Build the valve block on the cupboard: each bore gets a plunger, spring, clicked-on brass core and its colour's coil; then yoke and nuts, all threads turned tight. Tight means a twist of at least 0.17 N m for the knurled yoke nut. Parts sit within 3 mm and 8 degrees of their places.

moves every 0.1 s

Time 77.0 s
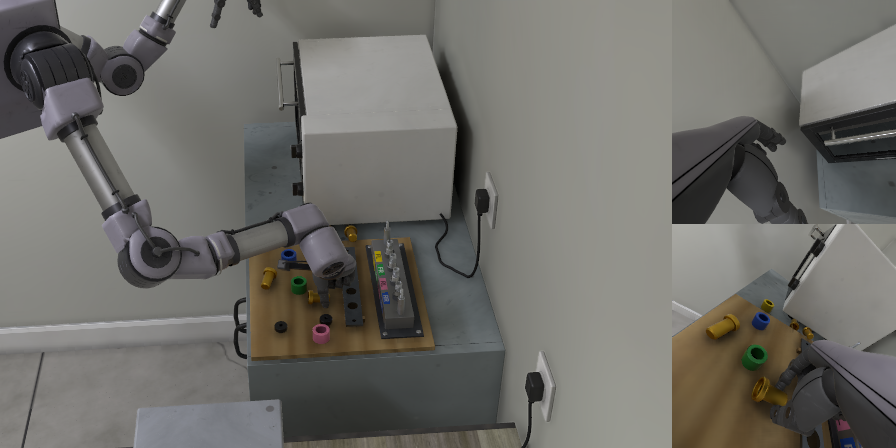C537 R495836642500600500515500599007t515531624i522562626m505543574r489540566l473538559e420770590 L440758803500600500418500443096t515512623i526395624m505394625r484394622l460398603e381763747

Rt501502500i500495499m500500498r500500498l500500498
Rt500504499i500497499
R500499500m500500498r500500498
R500495500
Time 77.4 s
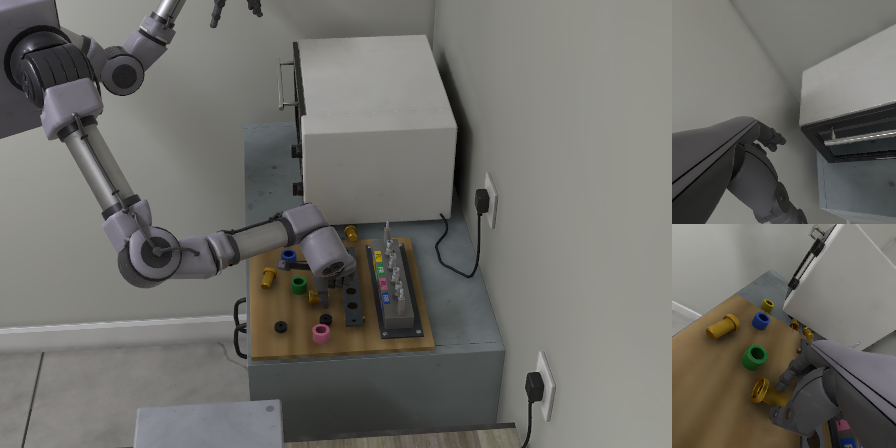C537 R495836642500600500515500599007t515530624i522560626m505543572r489540564l473538557e420769590 L440758803500600500418500443096t515512623i526395624m505394625r484394622l460398603e381763747

R500490500
R500487500
R500486500
R500486500
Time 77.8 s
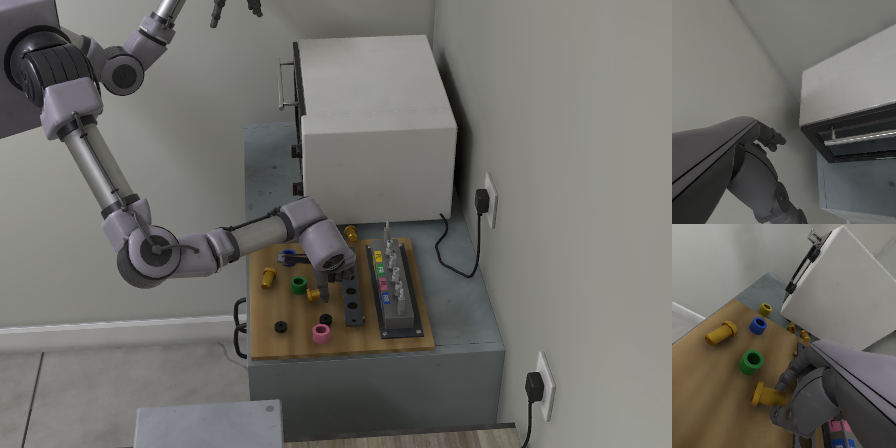C537 R495832642500600500515500599006t515530624i522560625m505543571r489540563l473538557e421767587 L440758803500600500418500443096t515512623i526395624m505394625r484394622l460398603e381763747

R500488500
R500491500
R500494500
hold
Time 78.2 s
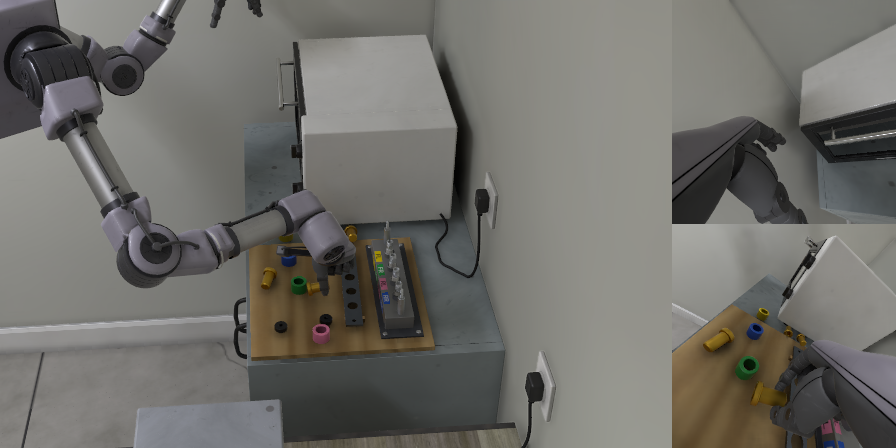C537 R494827642500600500515500599006t515530624i522560625m505543571r489540563l473538557e421764584 L440758803500600500418500443096t515512623i526395624m505394625r484394622l460398603e381763747

hold
hold
R500499501
R500498501t501502500i500498500
